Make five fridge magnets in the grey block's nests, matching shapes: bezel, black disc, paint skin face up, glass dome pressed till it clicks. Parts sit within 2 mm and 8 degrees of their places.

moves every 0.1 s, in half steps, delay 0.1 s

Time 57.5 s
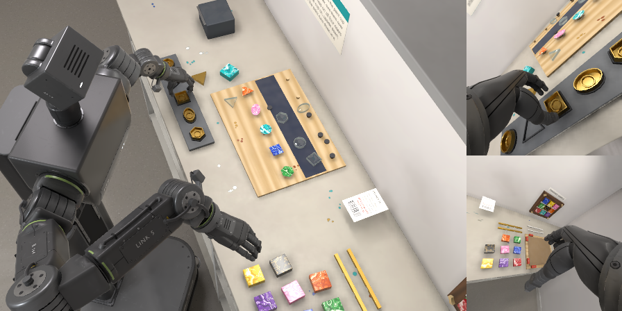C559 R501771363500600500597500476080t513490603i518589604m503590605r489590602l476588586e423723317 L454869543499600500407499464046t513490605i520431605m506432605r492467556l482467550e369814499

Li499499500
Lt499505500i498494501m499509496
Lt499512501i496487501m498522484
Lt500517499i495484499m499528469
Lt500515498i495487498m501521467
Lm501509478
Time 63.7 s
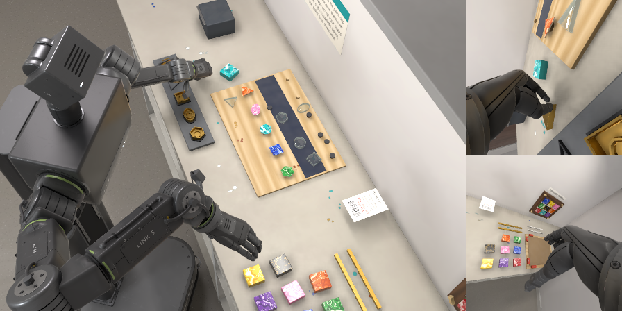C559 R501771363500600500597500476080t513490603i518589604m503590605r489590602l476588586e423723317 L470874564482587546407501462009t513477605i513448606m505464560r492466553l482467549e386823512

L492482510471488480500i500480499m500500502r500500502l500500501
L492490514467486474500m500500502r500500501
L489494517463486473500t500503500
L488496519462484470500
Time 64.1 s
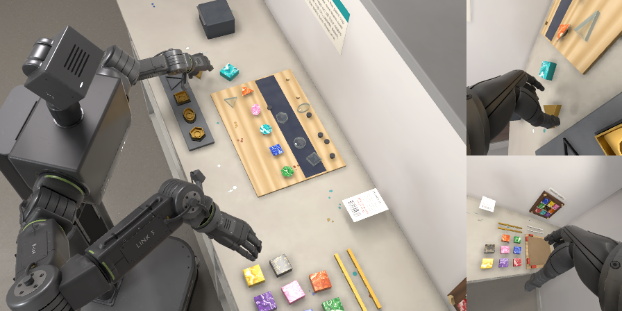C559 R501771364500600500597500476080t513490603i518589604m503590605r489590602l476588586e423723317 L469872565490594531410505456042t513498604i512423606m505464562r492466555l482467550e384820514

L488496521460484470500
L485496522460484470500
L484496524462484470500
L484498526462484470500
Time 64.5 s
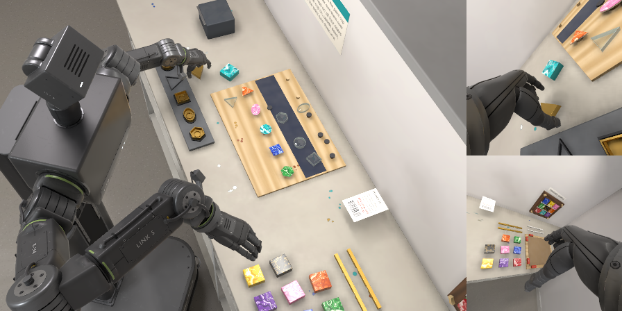C559 R501771364500600500597500476080t513490603i518589604m503590605r489590602l476588586e423723317 L468871567502599512415508449043t512499604i513422606m505464562r492466555l482467550e382817517

L486498527462484470500e496488511
L486498525460484470500e500498506
L487498523460484470500e503502503
L485498522460484470500e506504502
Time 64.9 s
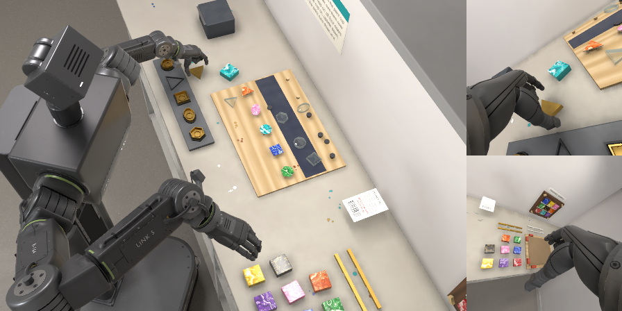C559 R501771364500600500597500476080t513490603i518589604m503590605r489590602l476588586e423723317 L466871571519598489422509438043t512499604i513422606m505464562r492466555l482467550e381814519

L485498522461484472500
L485500522461484472500
L486500520462484470500
L490502515460484470500
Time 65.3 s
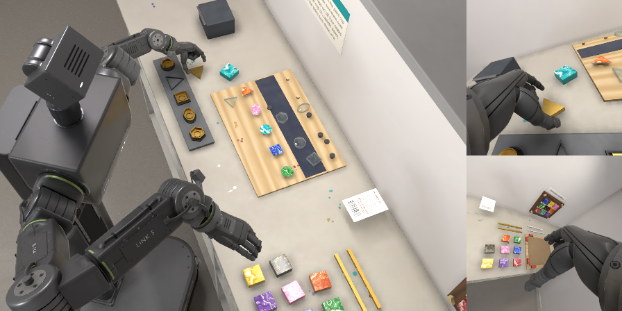C559 R501771364500600500597500476080t513490603i518589604m503590605r489590602l476588586e423723317 L465871574536589471429506430043t512499604i513422606m505464562r492466555l482467550e383816519

L491502514462484470500
L491504512465486474500
L491512512474488479500
L491522514
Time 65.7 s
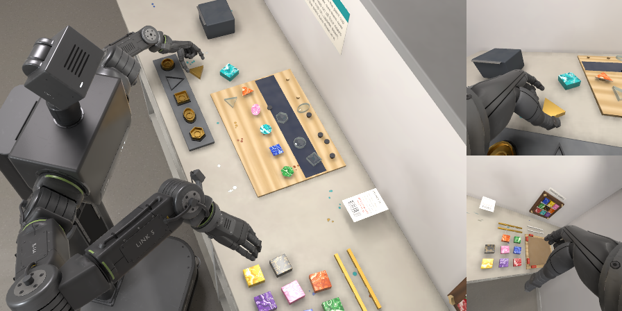C559 R501771364500600500597500476080t513490603i518589604m503590605r489590602l476588586e423723317 L464871576550576459435502424043t512499604i513422606m505464562r492466555l482467550e386819518

L494526510
L495520507
hold
hold
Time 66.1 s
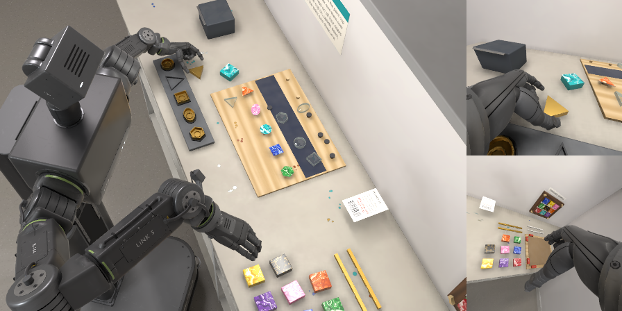C559 R501771364500600500597500476080t513490603i518589604m503590605r489590602l476588586e423723317 L463874578555570456437500422043t512499604i513422606m505464562r492466555l482467550e390822518

hold
hold
L498498499
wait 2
L503508503496504499500t500499500i500501500
L506516507496506499500t500495500i500504500m500500499r500500499
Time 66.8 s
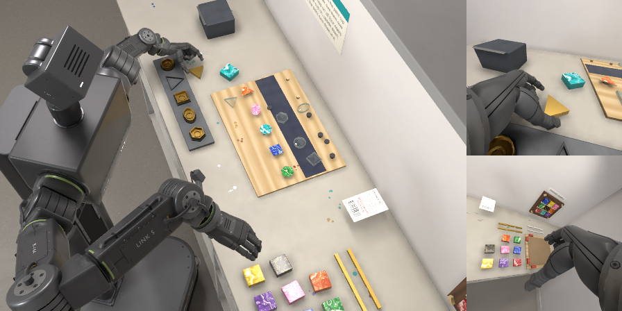C559 R501771364500600500597500476080t513490603i518589604m503590605r489590602l476588586e423723317 L463875578555571456437500422043t513499604i513422606m505464562r492466555l482467550e391822518

L511520504496506499500t500498500i500501500m500499500r499500500
L514522497t500498500i500501500m500500501r499500500
L514520491t500494500i500506500m500500499r500500499l500500499
L513516488t500497500i500504500m500501500r501500500l501500500
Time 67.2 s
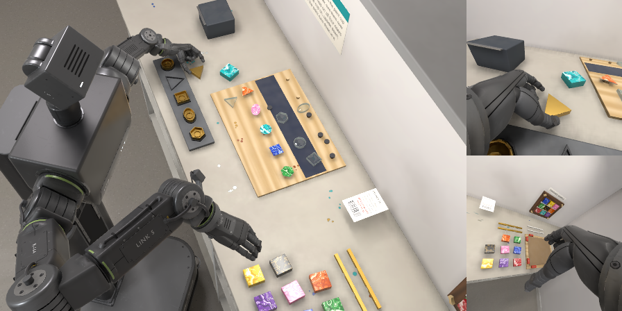C559 R501771364500600500597500476080t513490603i518589604m503590605r489590602l476588586e423723317 L465878579555569453435499424040t513496604i513424606m505463562r491466555l482467550e394823520

L508510490t500496500i500504500l500500501
Lt500497500i500504500m500500501r500500501l500500501
L501504498t500497500
Lt500496500i500504500
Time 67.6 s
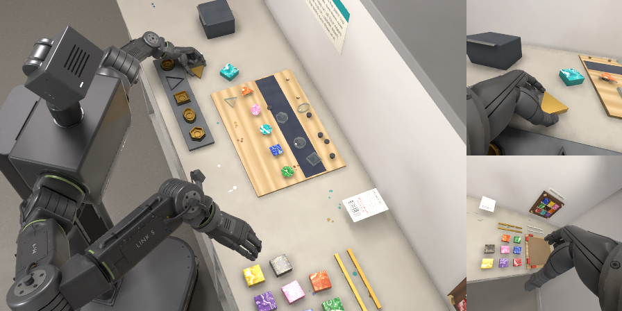C559 R501771364500600500597500476080t513490603i518589604m503590605r489590602l476588586e423723317 L466880577554569453435499424031t512491604i513431606m505464562r492466555l482467550e396824520

Lt500497500i500502500m500500499
Lt500493499i500507499m500500497r500500498l500500498
Lt500492499i500508499l501500498
Lt500492499i500508499m500500497r500500497l501500498
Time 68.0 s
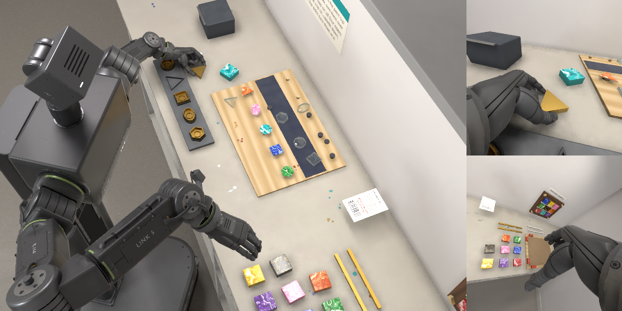C559 R501771364500600500597500476080t513490603i518589604m503590605r489590602l476588586e423723317 L467880577554569453435499424027t513488604i513433605m505464561r492466555l482467550e396824520

Li500505500m500500497l501500498
Lr500500498l500500498
Li500502500m500500498r500499498
Lt500498500i500503499l500499499
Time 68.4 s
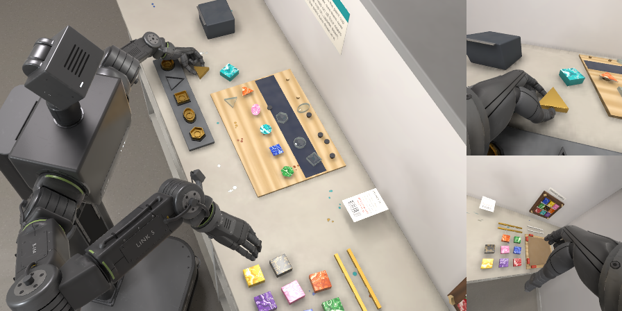C559 R501771364500600500597500476080t513490603i518589604m503590605r489590602l476588586e423723317 L467880577554569453435499424016t513481603i513441605m505463558r492467552l482467547e396824520

L496490500t500499501i500501500m500499500
L489474506t500505501i500494501m500500503r500500502l500500501
L488462510503502503500t500512501i500487501m500500504r500501503l500501502
L492460510510506508500t500514500i500487500m500500504l500501503
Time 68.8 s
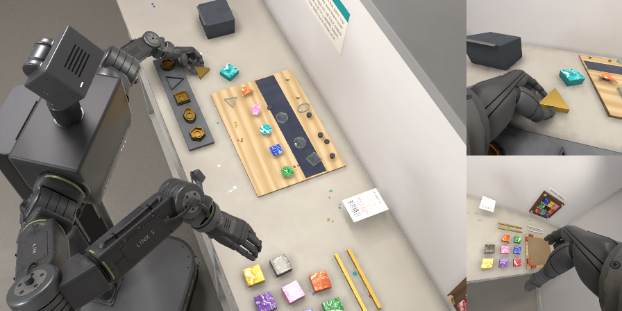C559 R501771364500600500597500476080t513490603i518589604m503590605r489590602l476588586e423723317 L466878578554570453435499424019t513483604i513438605m505463558r492466552l482467547e394823520

L502466507518510515500m500500503r500500502
L509474504524516522500r500500502
L515480501530520527500l500500501
L517484500533522530500
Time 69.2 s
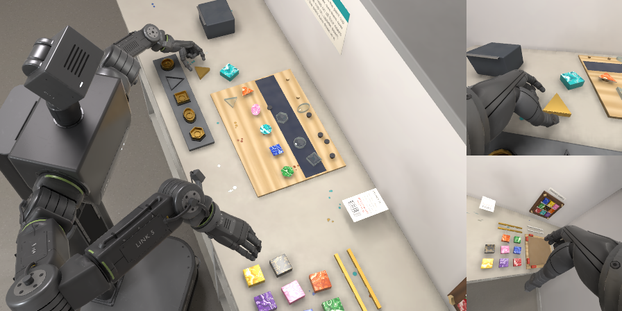C559 R501771364500600500597500476080t513490603i518589604m503590605r489590602l476588586e423723317 L466874579547576456432500427036t513494604i513428605m505463562r492466555l482467549e391820522

L518486498533520530500
L520486497532520527500
L517488496527518523500
L514490497523514519500
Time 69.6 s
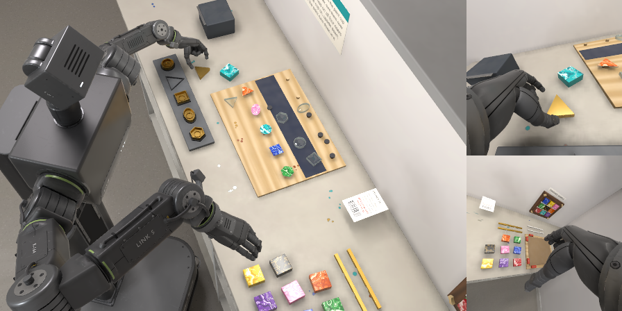C559 R501771364500600500597500476080t513490603i518589604m503590605r489590602l476588586e423723317 L468872579529590467424501435037t513495604i513427605m505463562r492467555l482467550e389814527

L507494498515508512500e497478518
L504496500508504507500
hold
hold
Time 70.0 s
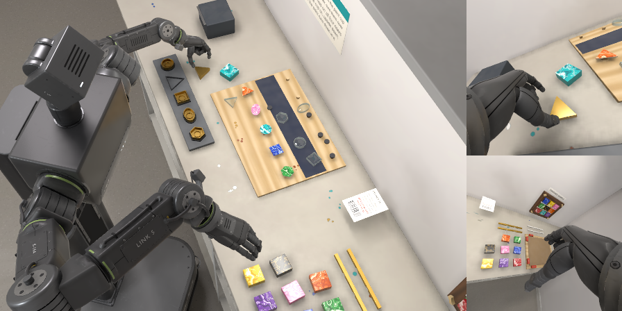C559 R501771364500600500597500476080t513490603i518589604m503590605r489590602l476588586e423723317 L470871579519595475420500440037t513495604i513427605m505463562r492467555l482467550e389810530

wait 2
Li500499500m500500501
Lt500503501i502495501m499499510
Lt500509501i504491501m499490528
Lt500513499i505487499m499465539
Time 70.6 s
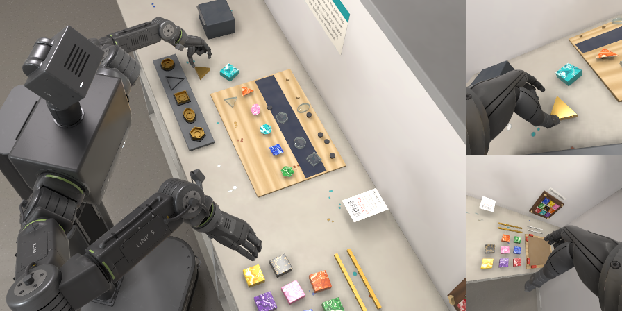C559 R501771364500600500597500476080t513490603i518589604m503590605r489590602l476588586e423723317 L470871579518595475420500440039t512496604i513425606m505464565r492467555l482467550e389810530

Lt500511498i505490498m501454531
Lt500507498i504493498m501459513
Lm501477501
hold
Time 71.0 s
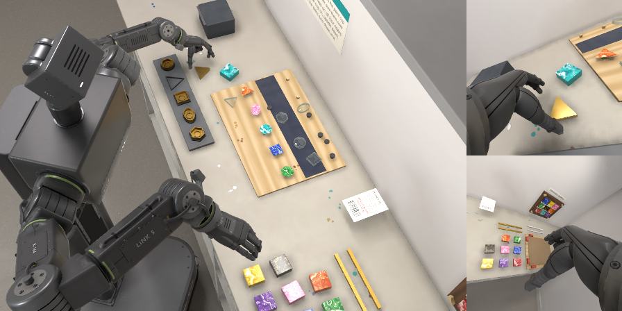C559 R501771364500600500597500476080t513490603i518589604m503590605r489590602l476588586e423723317 L470871579518595475420500440081t512509604i519412604m505420606r492467555l482467550e389810530

hold
Lm500499500
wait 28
L499500497500506500500t500490501i500509501m500506500
L500504496500512500500t500485501i500515501m500511500
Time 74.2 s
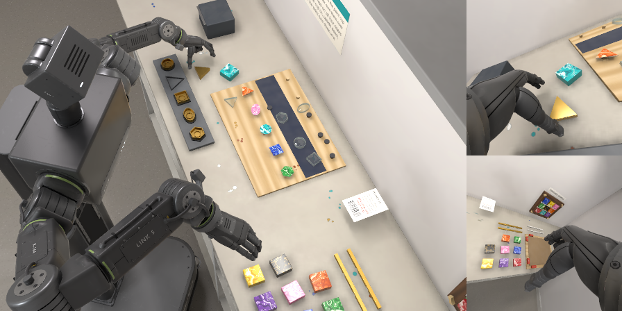C559 R501771364500600500597500476080t513490603i518589604m503590605r489590602l476588586e423723317 L470871579518595475420500440081t512510603i520411604m505410605r492467555l482467550e389810530

L501510492500520500500t500490501i500513501m500512500
L502516490500528500500t500494500m500506500
L502518490500530500500t500497500m500505500
L502516490500528500500t500495500i500502500m500501500
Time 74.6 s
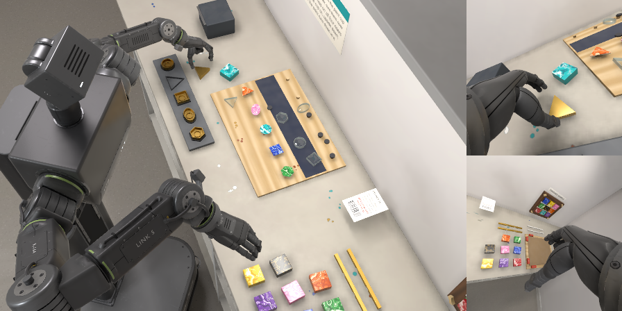C559 R501771364500600500597500476080t513490603i518589604m503590605r489590602l476588586e423723317 L470873578515595473413500450060t512497604i520426605m505423605r492467555l482467550e391811531

L501512492500524500500t500491500i499504500m500504500r500500498l501500498
L500510494500518500500t500498500i499500500m500501500r500499500l501500500
L500504496t500502500i500499500m500502500r500500501
Ll500500501
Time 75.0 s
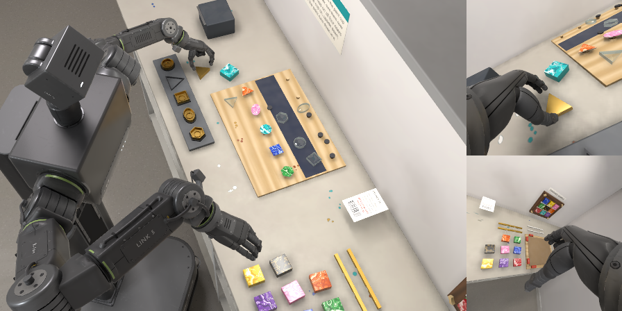C559 R501771364500600500597500476080t513490603i518589604m503590605r489590602l476588586e423723317 L470875577512595471408500461051t512491604i519428605m505426605r492466554l482467549e394812532

Lt500503500
Lt500499500i500502500m500503500
Lt500495500m500502500r500500499
Lt500498500m500502500r499500500
hold
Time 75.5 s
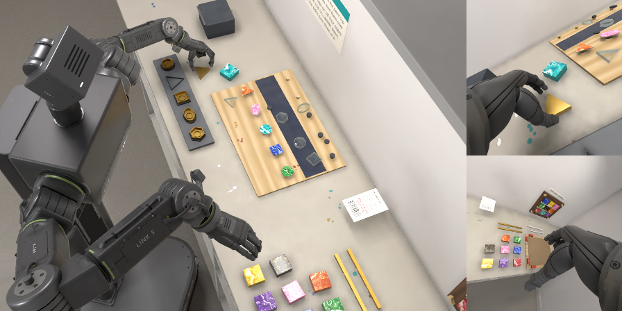C559 R501771364500600500597500476080t513490603i518589604m503590605r489590602l476588586e423723317 L470875577511595471407500462052t512493604i520428605m505428605r492467556l482467550e394812532

hold
L498508495
L499514491
L499520491r501500500
L501518492t500497500i500502500m500503500
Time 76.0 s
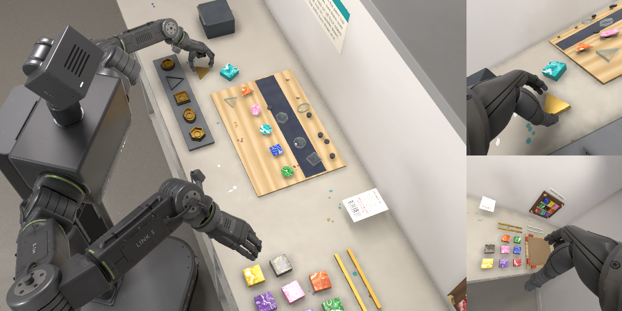C559 R501771364500600500597500476080t513490603i518589604m503590605r489590602l476588586e423723317 L470877576511595471407500462051t512492604i520429605m505429605r491467556l482467550e394812532

L500514494t500495500i500505500m500505500
L500508496m500505500
Lt500496500i500505500m500505500
Lt500496500i500505500m500505500
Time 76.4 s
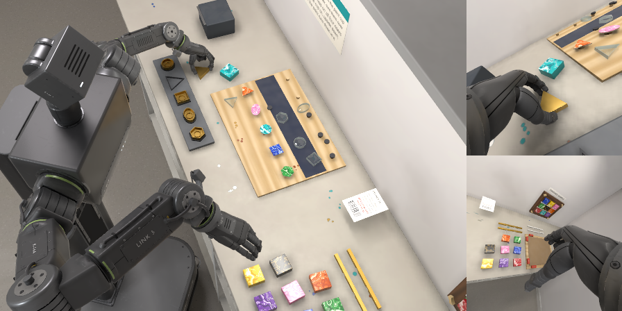C559 R501771364500600500597500476080t513490603i518589604m503590605r489590602l476588586e423723317 L471879576511595471407500462043t512488604i520433605m505433605r492467556l482467550e395814531

Lt500501500i500505500m500505500
Li500499500m500505500
Lm500505500
Li500498500m500505500
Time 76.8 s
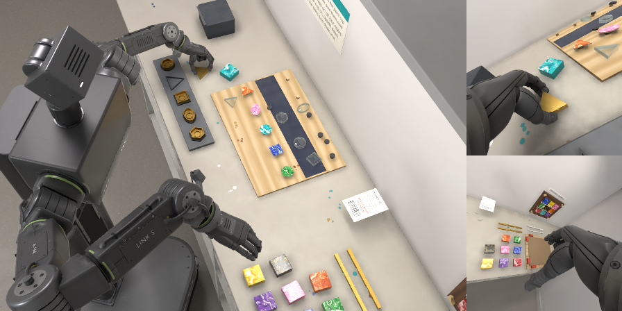C559 R501771364500600500597500476080t513490603i518589604m503590605r489590602l476588586e423723317 L471879575512595471407500462041t512489605i520436606m505437605r492467556l482467550e395814531

Li500501500m500501500
Lt501494499i500505499m500501499r500500499
L498494499t501489499i499507499m500503499r500500498l500500498
L498482499t501487498i499507499m500505498r500500497
